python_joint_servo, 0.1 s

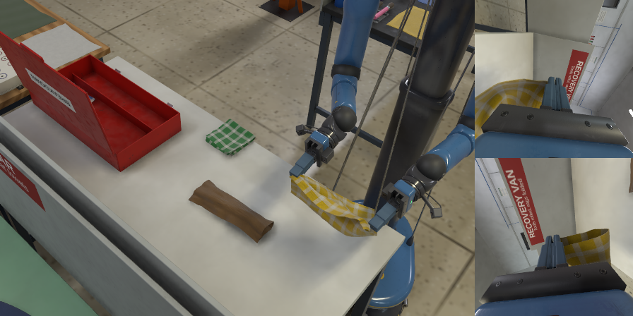R joints -31 -8 116 -44 -45 -46, 546 -60 289, 96 1 -27, -27 1 -96, 3. L joints 0 -15 122 9 -33 -99, 545 193 291, 96 -9 -26, 26 -3 96, 2. Torso joints 828. Base. Camera 1349 428 1305, -52 -46 -72, -68 73 3
right.servo_j([-0.542, -0.147, 2.022, -0.767, -0.778, -0.805])
right.gripper.move(0.003)
left.servo_j([-0.007, -0.267, 2.131, 0.158, -0.572, -1.727])
left.gripper.move(0.002)
torso.move(0.828)
base.move(0.000, 0.000, 0.000)

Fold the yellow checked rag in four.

right.servo_j([-0.553, -0.165, 2.046, -0.781, -0.784, -0.794])
right.gripper.move(0.000)
left.servo_j([-0.011, -0.287, 2.154, 0.153, -0.566, -1.723])
left.gripper.move(0.001)
base.move(0.003, 0.000, 0.000)
